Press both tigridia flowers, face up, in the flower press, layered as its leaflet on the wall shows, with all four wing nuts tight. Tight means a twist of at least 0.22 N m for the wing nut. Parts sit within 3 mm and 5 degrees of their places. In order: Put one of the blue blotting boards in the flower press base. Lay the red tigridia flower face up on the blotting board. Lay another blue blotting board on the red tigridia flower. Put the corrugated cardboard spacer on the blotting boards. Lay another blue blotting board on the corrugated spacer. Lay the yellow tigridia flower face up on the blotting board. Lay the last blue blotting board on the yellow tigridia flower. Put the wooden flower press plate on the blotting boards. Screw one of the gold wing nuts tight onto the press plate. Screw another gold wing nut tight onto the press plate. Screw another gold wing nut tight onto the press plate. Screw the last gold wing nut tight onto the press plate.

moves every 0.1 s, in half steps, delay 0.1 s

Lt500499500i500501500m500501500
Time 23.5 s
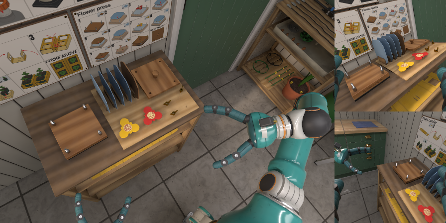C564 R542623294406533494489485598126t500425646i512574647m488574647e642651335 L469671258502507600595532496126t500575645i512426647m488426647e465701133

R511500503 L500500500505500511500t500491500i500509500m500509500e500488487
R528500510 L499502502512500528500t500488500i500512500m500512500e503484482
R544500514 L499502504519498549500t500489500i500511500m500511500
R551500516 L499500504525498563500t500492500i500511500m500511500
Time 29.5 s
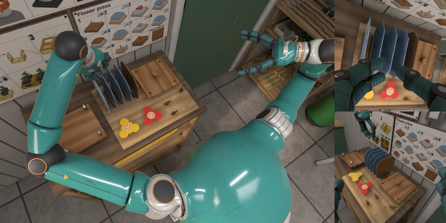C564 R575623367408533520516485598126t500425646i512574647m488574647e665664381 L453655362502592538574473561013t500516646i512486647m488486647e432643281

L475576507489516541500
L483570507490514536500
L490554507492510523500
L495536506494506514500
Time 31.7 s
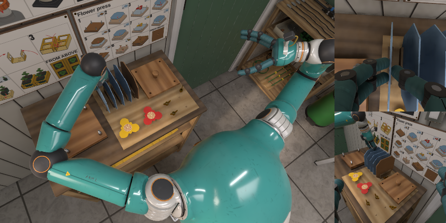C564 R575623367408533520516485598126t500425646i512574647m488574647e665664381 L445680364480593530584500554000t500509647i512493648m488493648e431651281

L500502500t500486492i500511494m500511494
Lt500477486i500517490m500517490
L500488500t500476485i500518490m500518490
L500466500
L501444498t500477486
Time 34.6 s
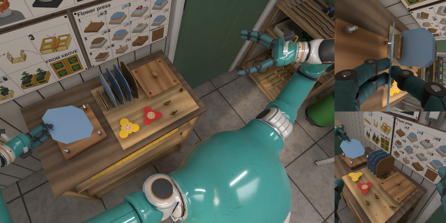C564 R575623367408533520516485598126t500425646i512574647m488574647e665664381 L410684316544549576543415530000t500507645i512494646m488494646e438639226

L497548505508502485500
L503528503504502493500
L502512499
hold
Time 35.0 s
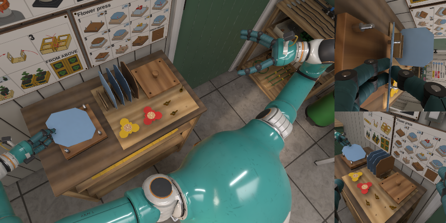C564 R575623367408533520516485598126t500425646i512574647m488574647e665664381 L409693316549540577534409524000t500507645i512494646m488494646e435642230

hold
L503510503503500495500
L506522507503498491500
L508528506505498490500
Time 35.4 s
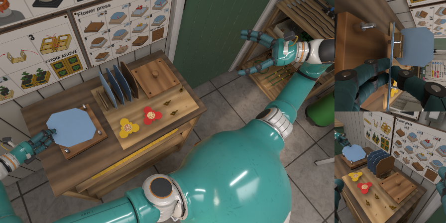C564 R575623367408533520516485598126t500425646i512574647m488574647e665664381 L410695317550538578532408523000t500507645i512494646m488494646e435643231

L508526506505498490500
L505522503504498493500
L502516501
L502510499
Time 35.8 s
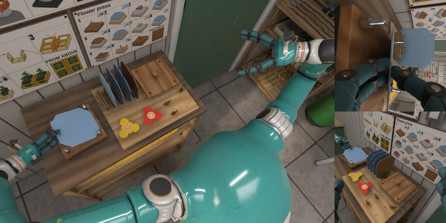C564 R575623367408533520516485598126t500425646i512574647m488574647e665664381 L411700318551532580526406521000t500507645i512494646m488494646e433645233

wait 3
Lt500488494i500509496m500509496
Lt500499500i500501500m500501500
Lt500502500i500499500m500499500
Lt500503500i500498500m500498500
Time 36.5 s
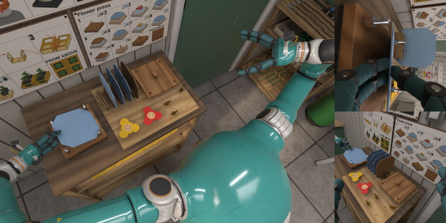C564 R575623367408533520516485598126t500425646i512574647m488574647e665664381 L411701318551532580526406521000t500508645i512493647m488493647e433645233

Lt500503499i500497499m500497499
Lt500505500i500494500m500494500
Lt500505500
hold
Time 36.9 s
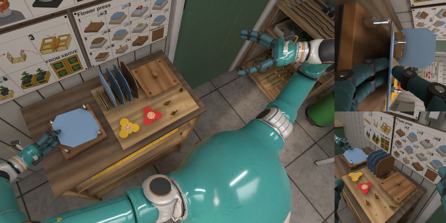C564 R575623367408533520516485598126t500425646i512574647m488574647e665664381 L411701318551532580526406521007t500513645i512488646m488488646e433645233

hold
hold
L498502501497500503500
L496504499493500511500
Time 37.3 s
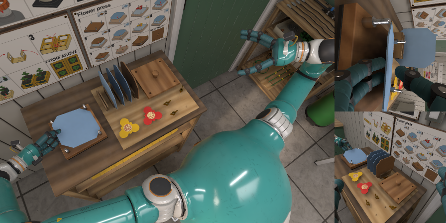C564 R575623367408533520516485598126t500425646i512574647m488574647e665664381 L411701318551532580526406521012t500515645i512486647m488486647e433645233

L495506497488500516500
L494512495488500516500
L491514492490500516500
L487514491493500511500
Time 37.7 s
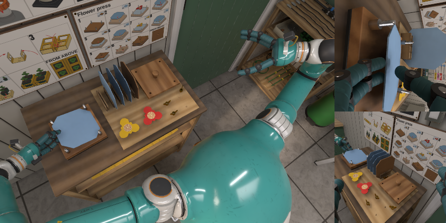C564 R575623367408533520516485598126t500425646i512574647m488574647e665664381 L410703317547544577537411528012t500515645i512486647m488486647e435643231

L481508487495500506500
L474502483
L471486481497500505500
L474466483493500511500
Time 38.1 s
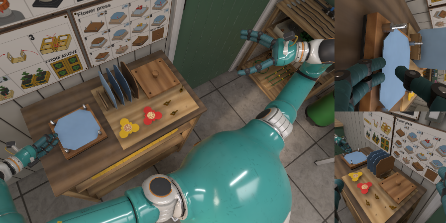C564 R575623367408533520516485598126t500425646i512574647m488574647e665664381 L405704314545548575540414531012t500515645i512486647m488486647e434644232

L478456484491500513500
L484460488491500513500
L488474493494500508500
L495488497
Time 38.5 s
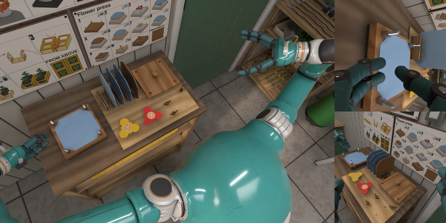C564 R575623367408533520516485598126t500425646i512574647m488574647e665664381 L400696311540557572548420536012t500515645i512486647m488486647e436641229

hold
hold
hold
L504484501499502504500t500509501i500491500m500491500
L513470502497502509500t500518501i500483500m500483500
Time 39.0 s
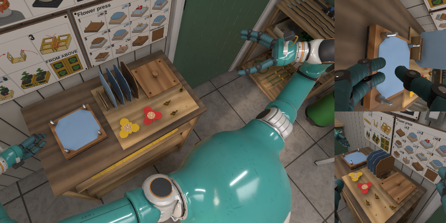C564 R575623367408533520516485598126t500425646i512574647m488574647e665664381 L400695310540557572549421537012t500515645i512486647m488485647e437640228

L539468511492502515500t500524500i500476500m500476500
L565476520488502522500t500524500i500475500m500475500
L577482527484502530500
L584488531481504533500
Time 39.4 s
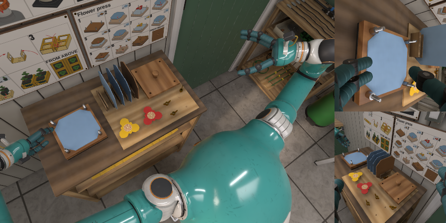C564 R575623367408533520516485598126t500425646i512574647m488574647e665664381 L410689313532568566560432541064t500541646i512460647m488460647e442635220

L585494533477504536500
L585496533476504537500
L585498533475506535500
L585502533474508533500
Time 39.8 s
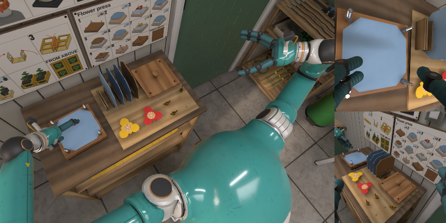C564 R575623367408533520516485598126t500425646i512574647m488574647e665664381 L429689320512585551577459549075t500547646i512454647m488454647e443633220

L588504534474510531500
L590504536473510527500
L593506539473512523500e448536620
L598508540472516519500e456536645
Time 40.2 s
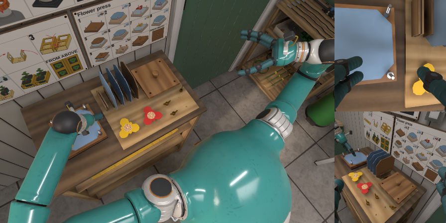C564 R575623367408533520516485598126t500425646i512574647m488574647e665664381 L448690327495594532587488548075t500547646i512454647m488454647e433639240

L602508540473520514500e473532659
L606512539473522508500e492526661
L608514541477524501500
L611518542481528493500
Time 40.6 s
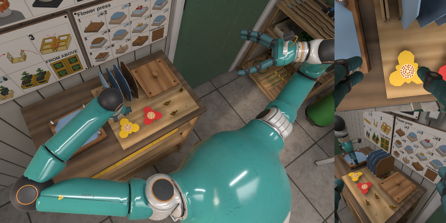C564 R575623367408533520516485598126t500425646i512574647m488574647e665664381 L470692336489598514594505534075t500547646i512454647m488454647e430645274

L611522542484530488500
L608526541488528487500
L599530537491524490500e540520592
L583536532491520492500
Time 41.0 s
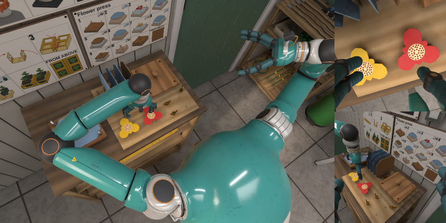C564 R575623367408533520516485598126t500425646i512574647m488574647e665664381 L494697345499600504599501513075t500547646i512454647m488454647e439650299

L554536519494512495500
L526532509498506499500
L507518504
hold
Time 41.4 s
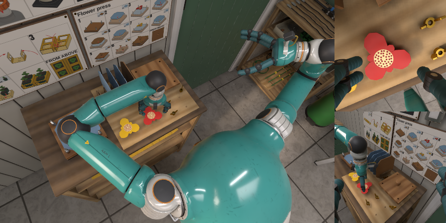C564 R575623367408533520516485598126t500425646i512574647m488574647e665664381 L504704349501600500600499504075t500547646i512454647m488454647e443654307

L500500500500500500500
hold
L500502500
L496516501499500502500
L492532500
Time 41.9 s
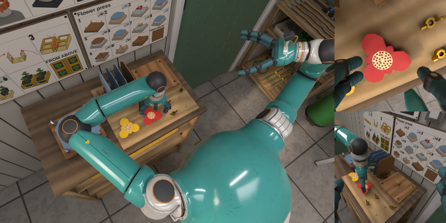C564 R575623367408533520516485598126t500425646i512574647m488574647e665664381 L504706349500600500600500505075t500547646i512454647m488454647e443655307

L494534500499502502500
L498526499
L502514499
hold
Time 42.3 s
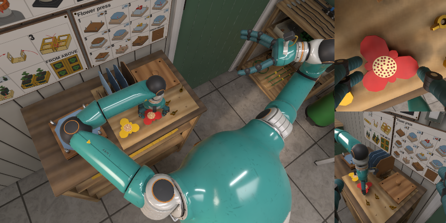C564 R575623367408533520516485598126t500425646i512574647m488574647e665664381 L503712349499600499600501504075t500547646i512454647m488454647e443658307

hold
L498500501
Lt500496500i500504500m500504500
Lt500489500i500512500m500512500
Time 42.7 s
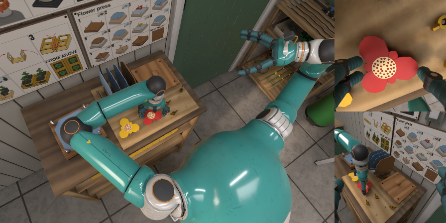C564 R575623367408533520516485598126t500425646i512574647m488574647e665664381 L503712349499600499600501504074t500546646i512454647m488454647e443658307

Lt500489500i500512500m500512500
Lt500489500i500512500m500512500
Lt500498500i500501500m500501500
Lt500496499i500502499m500502499
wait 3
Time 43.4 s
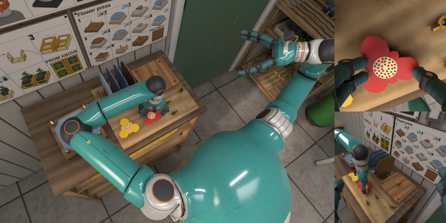C564 R575623367408533520516485598126t500425646i512574647m488574647e665664381 L503712349499600499600501504061t500540646i512461646m488461646e443658307

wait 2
L500498500
hold
L500496500
L500494500
L500480500
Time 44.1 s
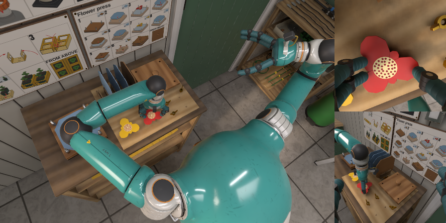C564 R575623367408533520516485598126t500425646i512574647m488574647e665664381 L503711349499600499600501504061t500540646i512461646m488461646e443658307

L499464498
L491448492502500501500
L480438481507498504500
L456434465515498508500
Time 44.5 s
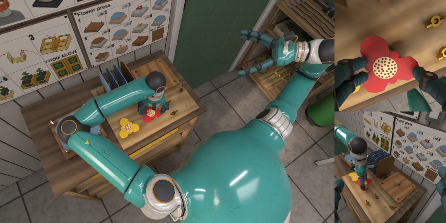C564 R575623367408533520516485598126t500425646i512574647m488574647e665664381 L501700347498600502600502504061t500540646i512461646m488461646e442651304

L434438453522500512500e457454413
L416450450527500515500e456460388
L406462451527498515500e458470367
L397472458520498511500
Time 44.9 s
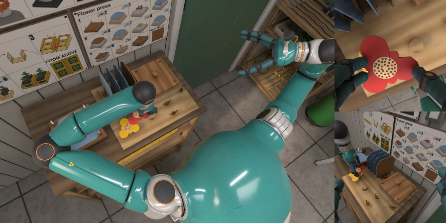C564 R575623367408533520516485598126t500425646i512574647m488574647e665664381 L483689336488597522599511507061t500540646i512461646m488461646e432643280

L391478464511498507500
L388488469
L388494475498498499500
L388502481488498493500
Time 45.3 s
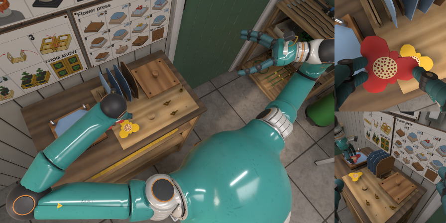C564 R575623367408533520516485598126t500425646i512574647m488574647e665664381 L459685329485596525599513508061t500540646i512461646m488461646e430641251

L390510487478498490500
L394520494474498489500
L400528501473500487500
L414540505478500490500
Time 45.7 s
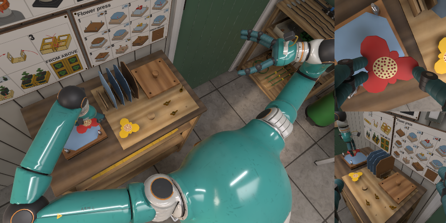C564 R575623367408533520516485598126t500425646i512574647m488574647e665664381 L436689327495600507600504507061t500540646i512461646m488461646e430643250

L433550508483498493500e494518529
L460546506489500497500
L483534505
L494520502
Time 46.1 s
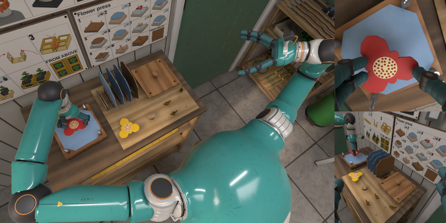C564 R575623367408533520516485598126t500425646i512574647m488574647e665664381 L426699328500600498600501507061t500540646i512461646m488461646e429647255

L500506500
hold
hold
L504520499499498498500
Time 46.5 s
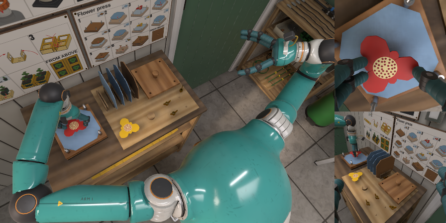C564 R575623367408533520516485598126t500425646i512574647m488574647e665664381 L426699328499600499600501507061t500540646i512461646m488461646e429647255

L506538498501498498500
L504540499501498498500
L501528498
L502516499
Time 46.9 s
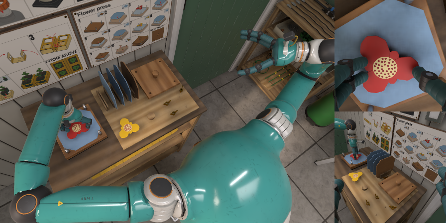C564 R575623367408533520516485598126t500425646i512574647m488574647e665664381 L427707328501600499600499509061t500540646i512461646m488461646e429649254

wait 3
Lt500497499i500502500m500502500
Lt500501500i500499500m500499500
Lt500505500i500495500m500495500
Lt500506500i500494500m500494500
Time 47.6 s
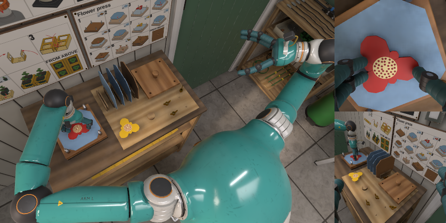C564 R575623367408533520516485598126t500425646i512574647m488574647e665664381 L427708328501600499600499509061t500540645i512461646m488461646e429649254

hold
hold
hold
hold
L500490500
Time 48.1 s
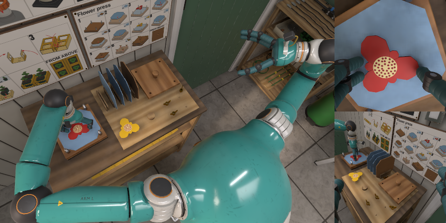C564 R575623367408533520516485598126t500425646i512574647m488574647e665664381 L427708328501600499600500509072t500545645i512456646m488456646e429649254

L500474500
L500464500
L500464500
L500474500
